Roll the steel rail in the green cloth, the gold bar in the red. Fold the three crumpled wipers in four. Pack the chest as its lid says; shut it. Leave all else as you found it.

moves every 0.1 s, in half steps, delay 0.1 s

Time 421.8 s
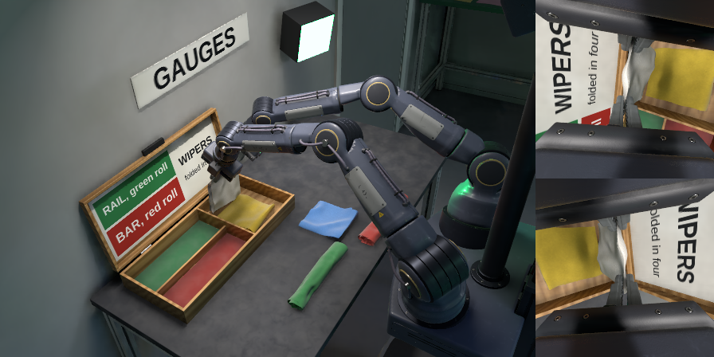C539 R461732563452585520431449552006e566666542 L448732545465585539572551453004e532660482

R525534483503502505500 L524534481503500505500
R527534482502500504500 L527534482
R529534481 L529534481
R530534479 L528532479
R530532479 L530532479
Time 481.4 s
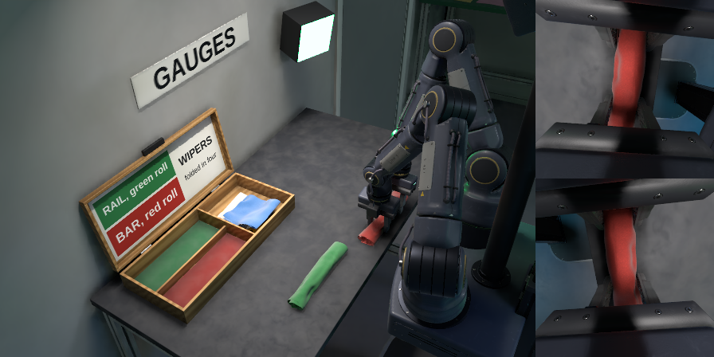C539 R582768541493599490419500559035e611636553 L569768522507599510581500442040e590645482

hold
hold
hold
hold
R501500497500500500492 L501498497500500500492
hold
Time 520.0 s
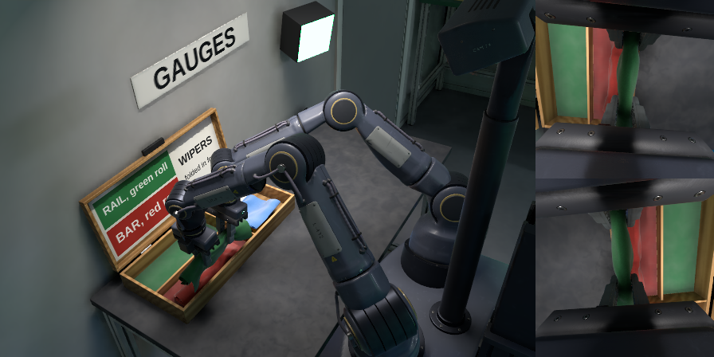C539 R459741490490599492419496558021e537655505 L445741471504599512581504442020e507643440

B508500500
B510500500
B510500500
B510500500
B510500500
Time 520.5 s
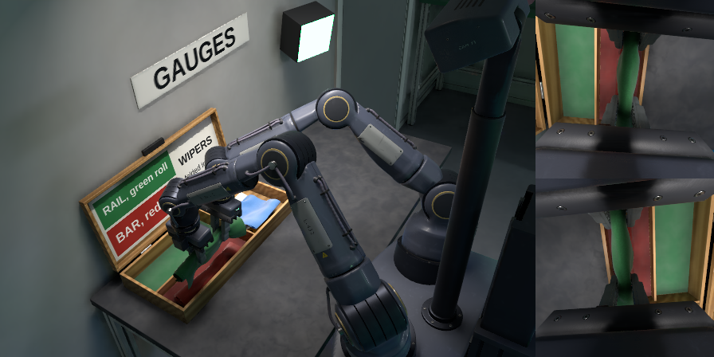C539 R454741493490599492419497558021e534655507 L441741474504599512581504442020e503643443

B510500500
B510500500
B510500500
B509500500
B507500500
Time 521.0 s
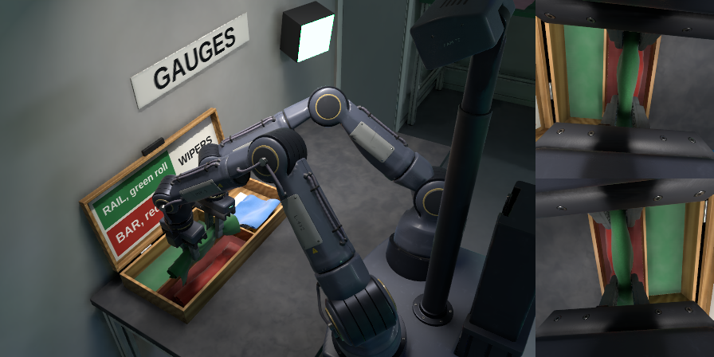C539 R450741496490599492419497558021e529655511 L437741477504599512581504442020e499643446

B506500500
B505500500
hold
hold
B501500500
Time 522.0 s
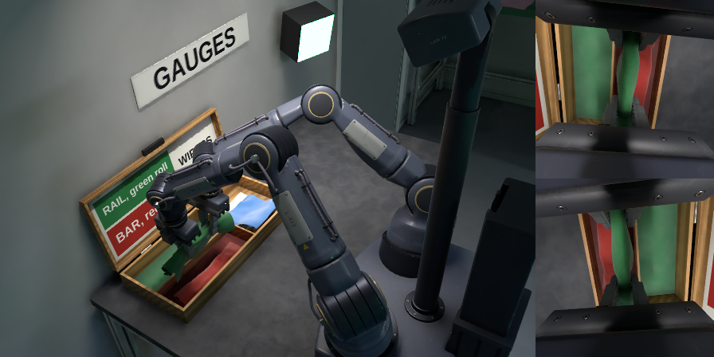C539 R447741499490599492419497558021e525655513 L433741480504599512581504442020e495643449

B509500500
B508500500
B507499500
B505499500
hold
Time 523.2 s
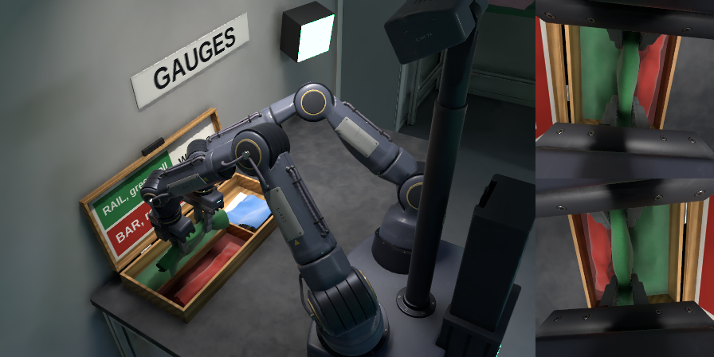C539 R443741502490599492419497558021e521655517 L429741483504599512581504442020e491643452

R478500513 L478500513
R470504517 L469502518
R469504518 L469504518
R467506519 L467506519
R468508521 L465508520502500499500
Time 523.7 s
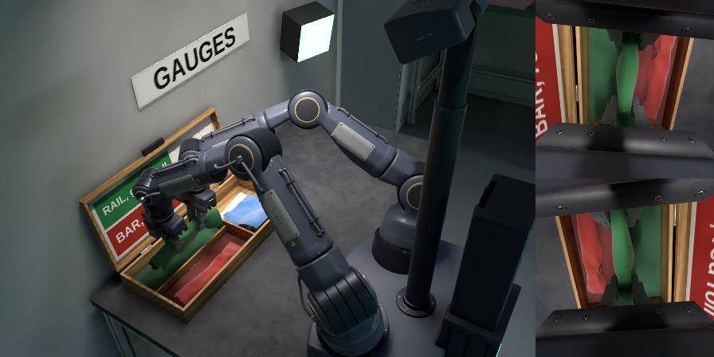C539 R436742505490599492418497558021e517660516 L423742486504599511581504442020e486647454

R470510520 L468510521
R471512519 L471510519
R474520520 L474518520
R476528519 L474528520e474548520
R479534517 L479534515
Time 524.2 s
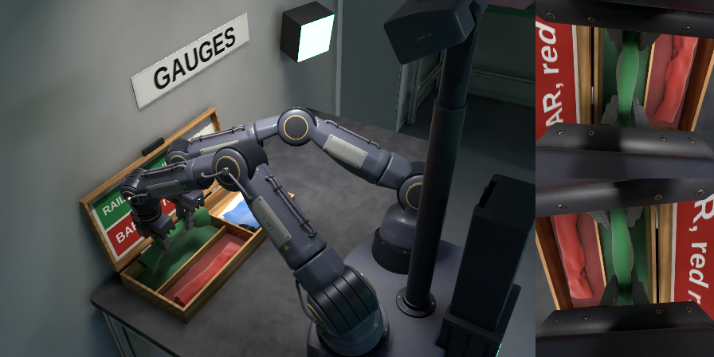C539 R428745510490599492419497558021e510671515 L415745491504599512581503442020e478656457

R486534512 L486532512
R494532505 L492530506
R499530503 L497530504
R501526502 L501526502
R501522502 L500520500
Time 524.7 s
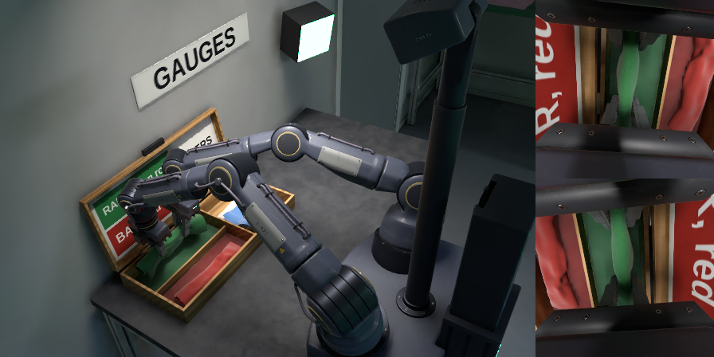C539 R423756514490599492419497558021e506682514 L410756495504599512581503442020e474665460

R502512499 L502510499
hold
hold
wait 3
R504496500
L503494501
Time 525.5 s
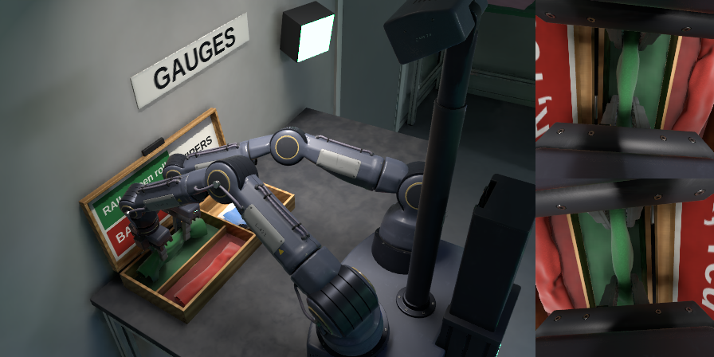C539 R423759514490599492418497558021e506684514 L410759495504599512581504442020e473667460

hold
R503496501 L503496501
hold
hold
hold
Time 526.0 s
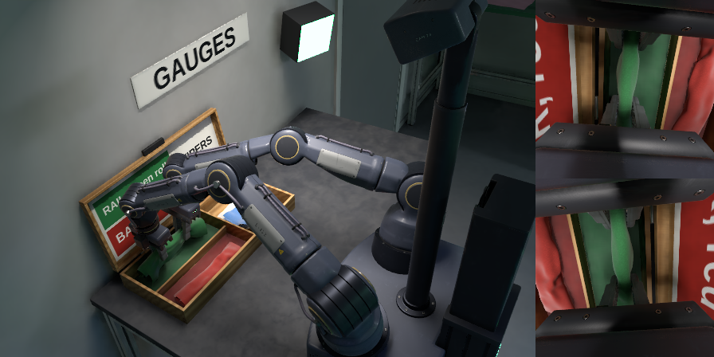C539 R423759514490599492418497558021e506684514 L410759495504599512581504442020e473667460

R505502497 L505502497
R507508496 L507508496
R509512496 L509510496
R513510494 L511510495
R516510492 L516508492
R519508488499500498500 L519506488499500498500
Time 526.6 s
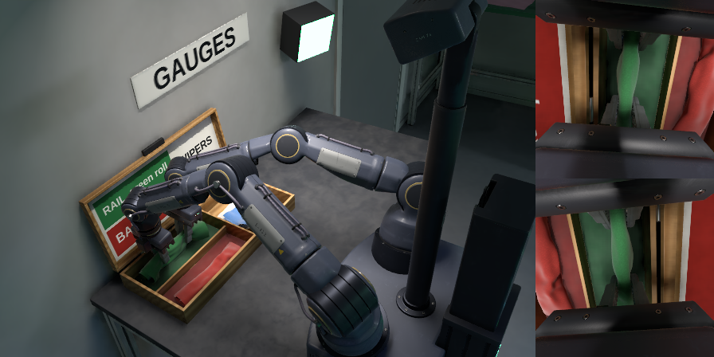C539 R424761513490599492418497558021e506683514 L411761494504599512582503442020e474667460

R519506488 L519506488
R519504488498502496500 L519504488499500498500
R519504488 L519502488499500498500
R516502487497500499500 L516502487498500496500
R513500491497500499500 L513500491
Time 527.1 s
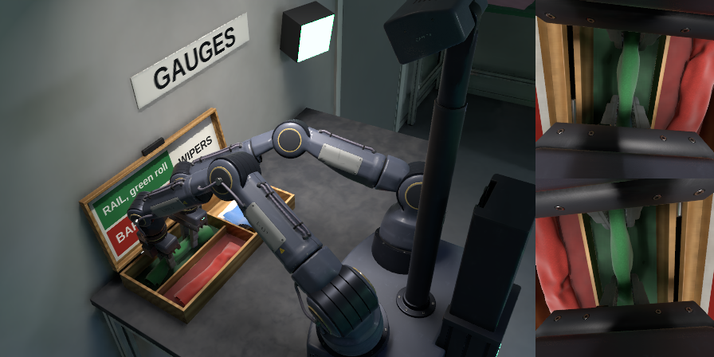C539 R429764510492599491419499558021e508679516 L416764491506599511582502442020e475664460

R512500492 L512498492
R509498496
hold
L503496501
L502496499500500500500
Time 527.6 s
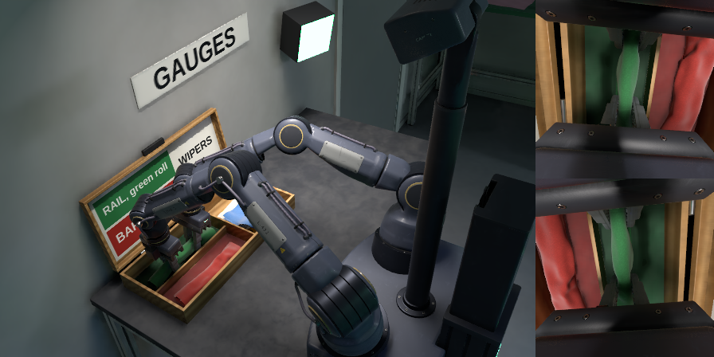C539 R431764509493599490418500558021e509678516 L418764490507599510582500442020e475663460

hold
R502500499 L502498499
L502500499
R502502499 L503502501
hold
R504502498 L504500498
L504500498
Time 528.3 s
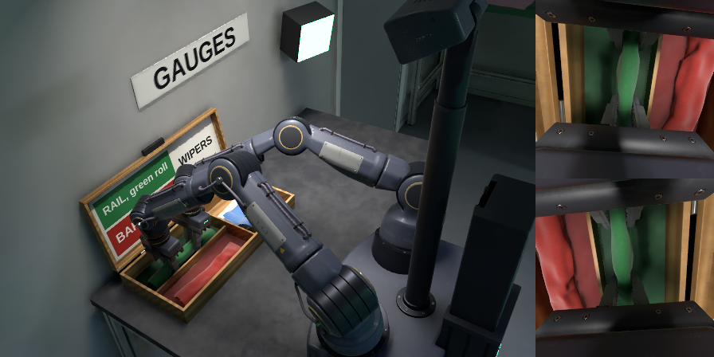C539 R431765509493599490418500558021e508678516 L418765490507599510582500442020e475664460

hold
L503498501
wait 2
R502500499500500500510 L503500501500500500510
R500498500500500500511 L501500502500500500512
R499498503 L499498503e499512507
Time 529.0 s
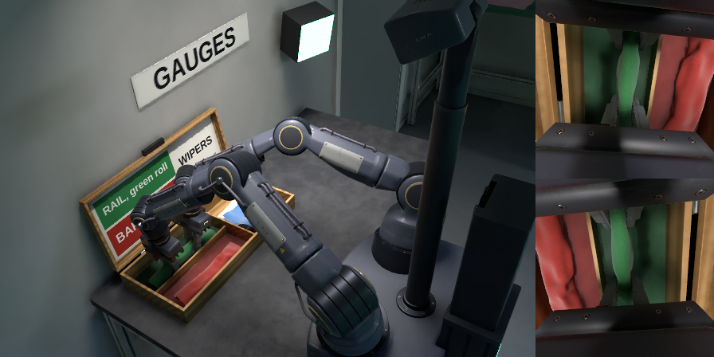C539 R431766509493599490418500558021e508678516 L418766490507599510582500442020e475664460

R498498501500500500517 L499498503500500500518
R499498503 L498498501
R499498503500500500506 L498498501500500500506
R499498503 L498498501
R499496503500500500504 L499496503500500500504
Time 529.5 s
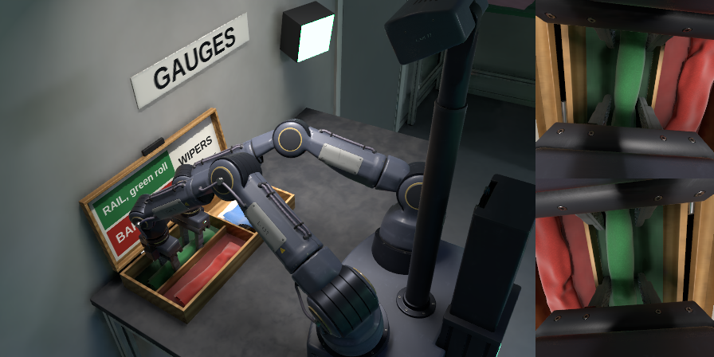C539 R430766509493599490418500558044e508680516 L417766490507599510581500442044e475665461

R499496503 L499496503
R500496500 L498496501
L500496500
R502496499 L502494499
R503492501 L502492499
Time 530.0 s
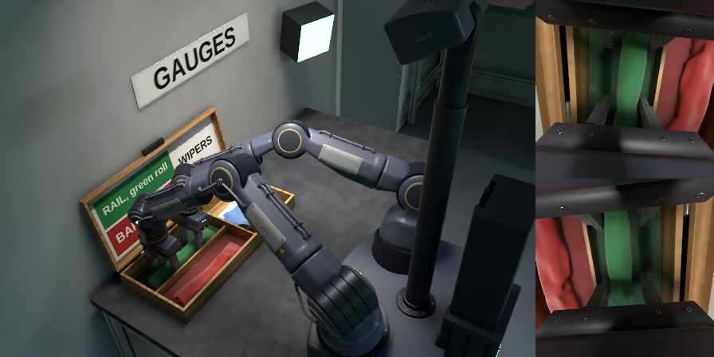C539 R429765510493599490418500558048e508680516 L416765491507599510581500442048e475666461

R503486501 L502488499
R502482499 L502482499
R502476499 L502476499
R502468499 L502470499
R503462501 L502462499
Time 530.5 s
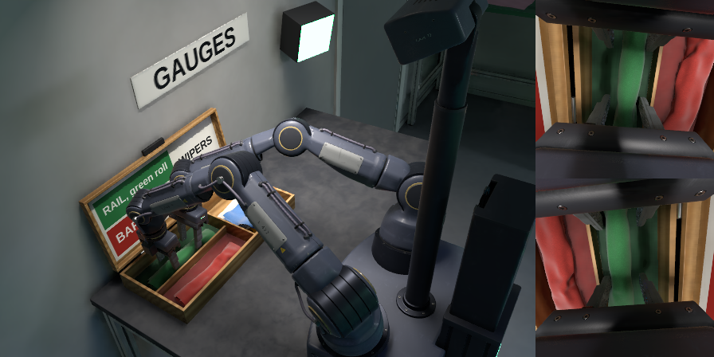C539 R429761510493599490418500558048e508679516 L416761491507599510582500442048e475664460

R503458501 L502456499
R503454501 L502454499
R502452499 L502454499
R502456499 L502454499
R504474498 L503472501
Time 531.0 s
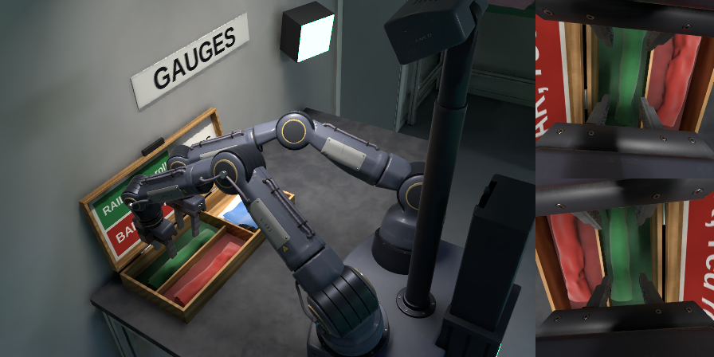C539 R429749510493599490419500558048e510673515 L416750491507599510582500442048e478658458

R504488498
hold
hold
L504498498
Le501504506
L502498499
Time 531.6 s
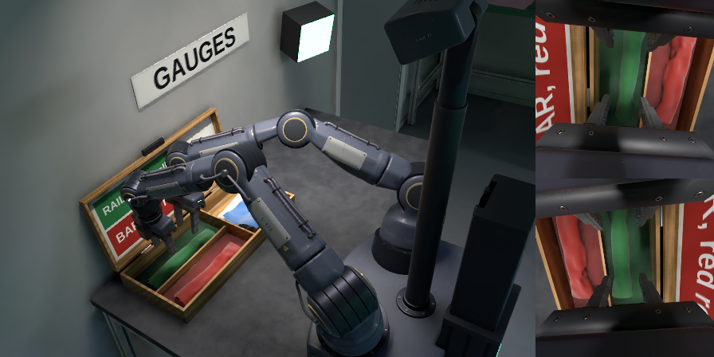C539 R429747510493599490418500558048e510672515 L416747491507599510582500442048e478657457

hold
R504490503504500504500 L503492492
R504470509513500512500 L504478482497500504500
R506448513520502517497 L508466471494500505504
R507440514522502518500 L512462465492500506500
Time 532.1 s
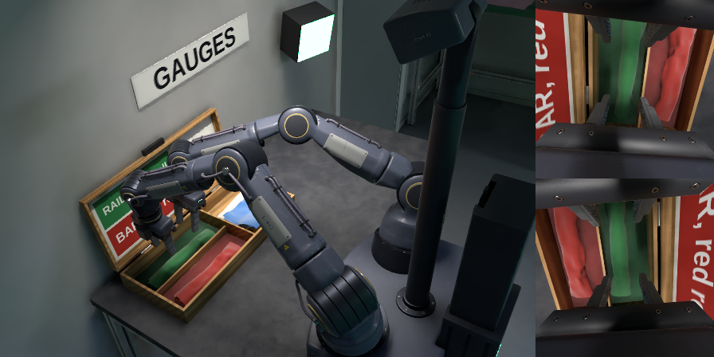C539 R429745511489599494419494558048e512667515 L416745489506599509581500442048e480655457

R506436517526502521500 L511462459491500504507
R505438520526502521500 L510462457493500504500
R503436519526502521500 L513464453494500505503e525472487
R503438519523502520496 L513468451494500505500e525472487
R502442517521502519495 L513472451e519474484
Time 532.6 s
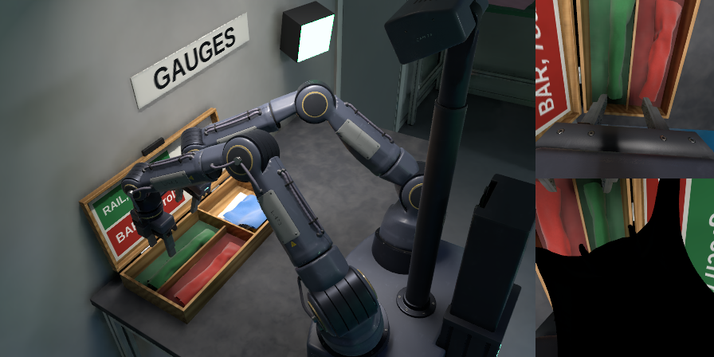C539 R430728515471594517423467555045e522650510 L419736478501600502582500442058e487646453

R499448516515502517500 L514478448496500502500e513474478
R496454515514500515500 L516484447498500501505e513476476
R496456518512500514500 L517488449
R493458517512500514500 L517490445500500500503
R492458520512500514500 L520490441
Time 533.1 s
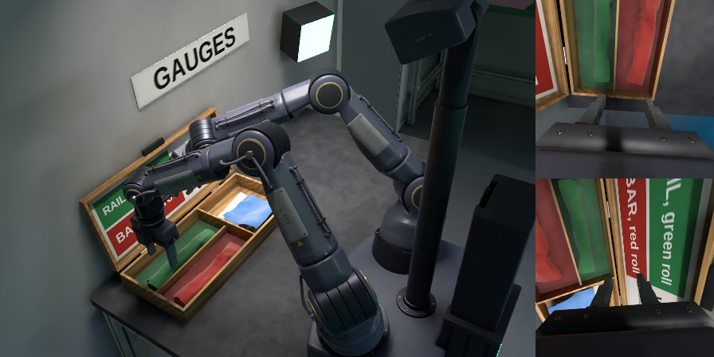C539 R429715520458585530430448549040e529642506 L422731465500600501582500442063e491639447

R491458518511500513497 L521490438500500500503
R490458521509500513497 L521490436
R487462520509500513500 L523490435
R487462520508500512500 L525492434e515480468
R486462521508500512500 L525492434497500499505
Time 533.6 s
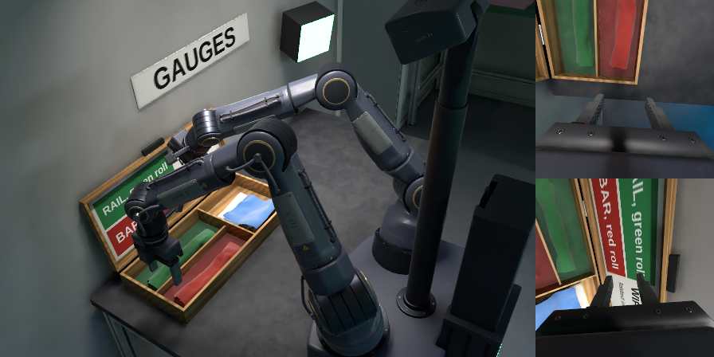C539 R426705525448576538438435544037e533638504 L427729448500600501581501442069e495631436

R486466521508500512500 L523492435
R486468521507500510500 L523494435500500500500
R486470521507500510500 L524496436
R487474520506500508500 L524494441500500500504
R487476518504500507500 L521494445e512488470
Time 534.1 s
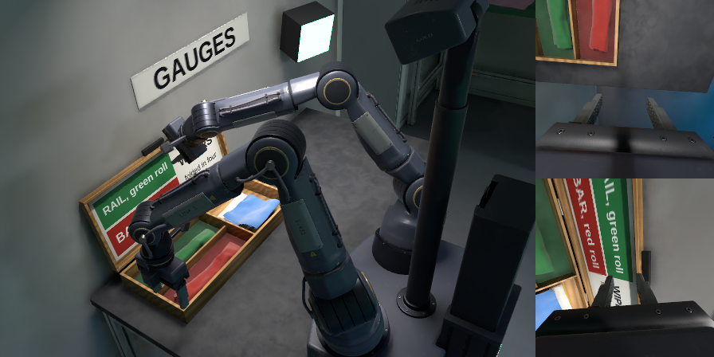C539 R422696530441569542443428540037e533638504 L432727432500600501581500442074e499626425

R486478516503500505500 L521496447e511490472
R487482515503500505500 L520498450e510492470
R491490509 L517498462
R497494504 L509498482
hold
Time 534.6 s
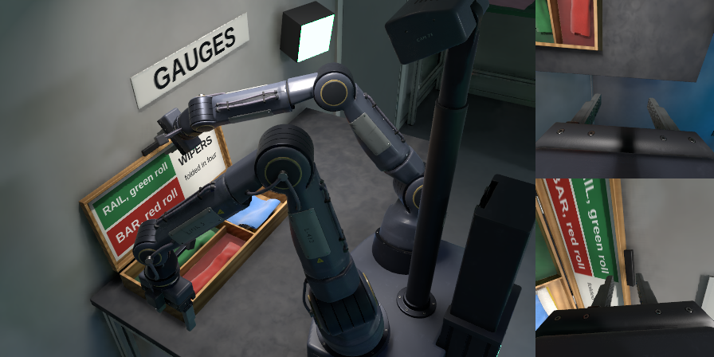C539 R418691535438564545448423537037e532639505 L438727417500600501581500442078e502623416

R503498501
hold
R501500502
R494506505
R489512510
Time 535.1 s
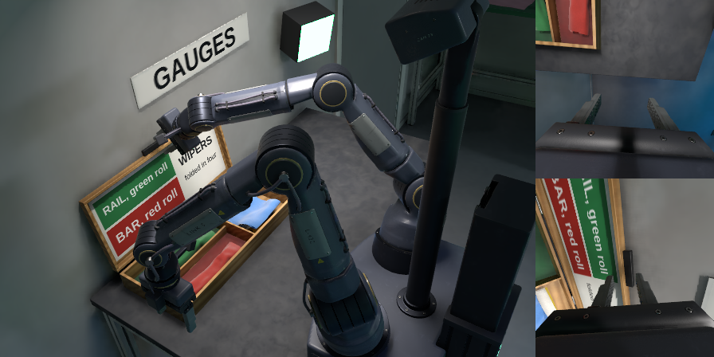C539 R417691535438564545448423537037e531640505 L438727416500600500581500442078e502623415

R487514511498500501500
R488516513
R489514510
R495510507
R497506504
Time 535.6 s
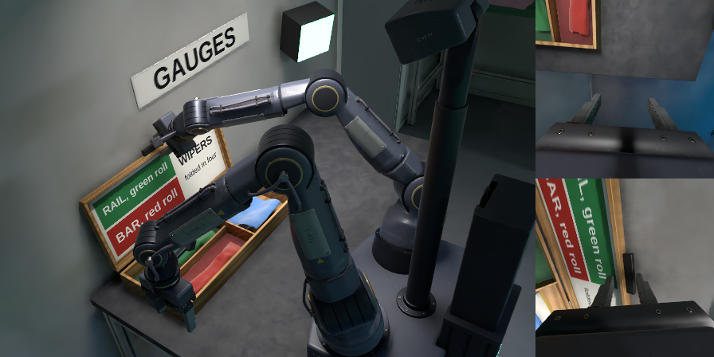C539 R414695538438564544448424538037e528643506 L438727417500600500581500442078e502623415

R499504503
R503504501
hold
R503504501
R503504501
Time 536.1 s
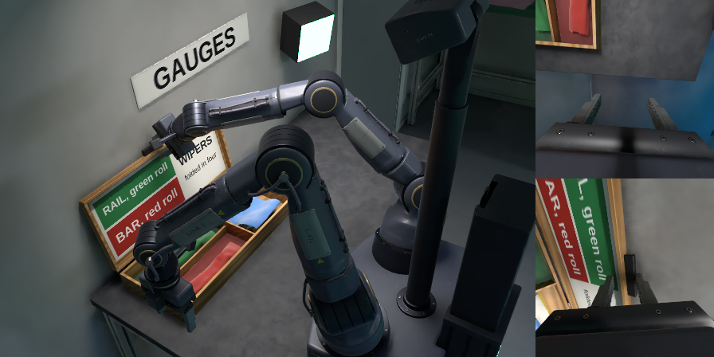C539 R413697538437564544448423537037e527644506 L438727416500600500581500442078e502623415

hold
L503498501
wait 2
R504502500
R506502499
R510500497
R513500494
R516500492
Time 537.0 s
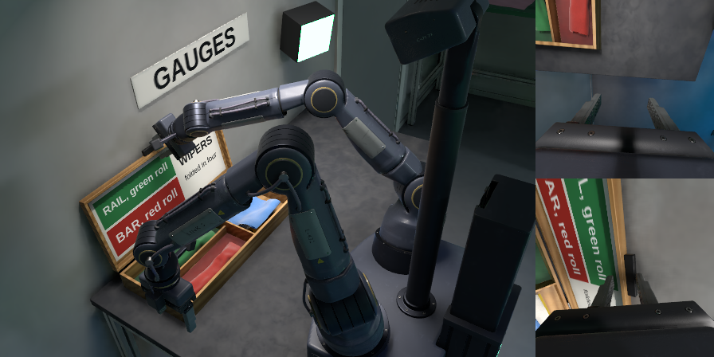C539 R413696538437564545448423537037e527644506 L438727417500600500581500442078e502623415

R517498489
R519498488
R521498487
R524498486
R526498485
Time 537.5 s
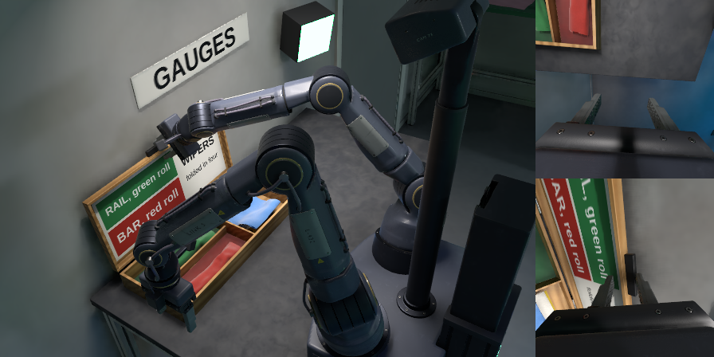C539 R417696535437564545448423537037e530641505 L438727417500600500581500442078e502623415

R526500485
R524500486
R525500483
R523498484
R524496486
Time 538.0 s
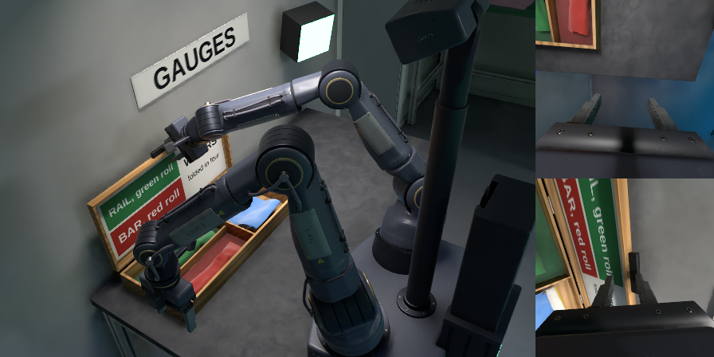C539 R422696532437564544448423537037e535636502 L438727416500600500581500442078e502623415

R524498486
R521500485
R519498488
R517498489
R516500492
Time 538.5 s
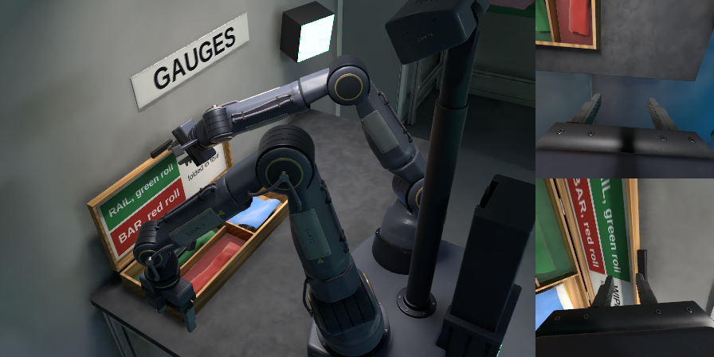C539 R427696528438564544448423537037e539633500 L438727416500600500581500442078e502623415

R513500494
R509500496
R505498497
hold
hold
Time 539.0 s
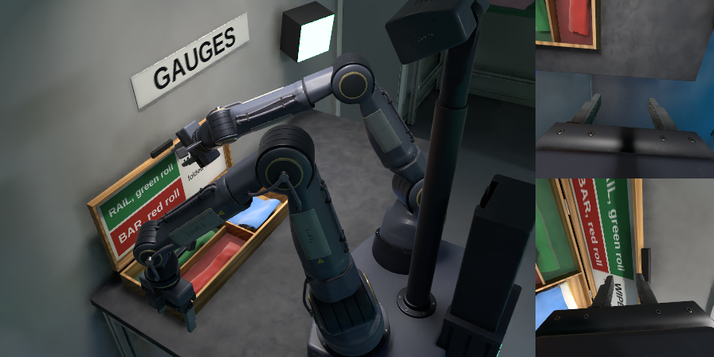C539 R430696526438564544448423537037e541632500 L438727417500600500581500442078e502623415

R499492503498500496503
R497486504497500495504
R495484507494500492500
R493482508493500490506
R491484509493500490500
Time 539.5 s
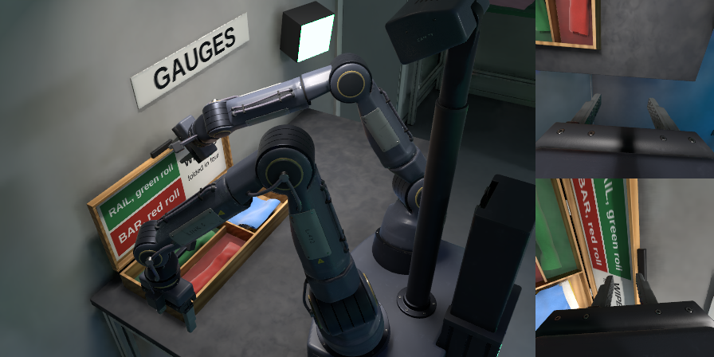C539 R429693527441569542444427540042e540633502 L438727416500600500581500442078e502623415

R490488507493500490500
R489490510492500488500
R487492511491500487500
R486494512491500487500
R484496513492500488500
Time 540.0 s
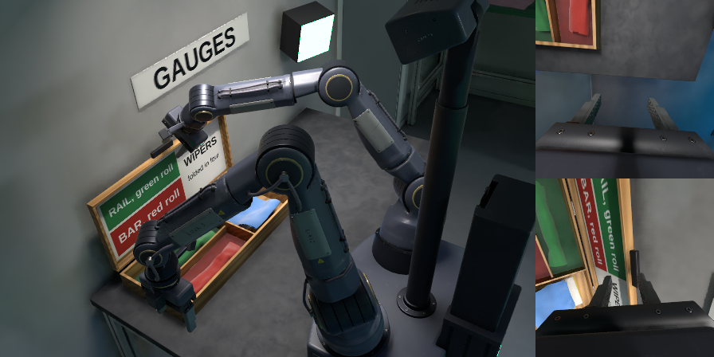C539 R426691529448577537437436545043e534638507 L438727417500600500581500442078e502623415

R484500513493500490500
R483504515493500490500
R484508513494500492500
R488512513496500496500
R491512509
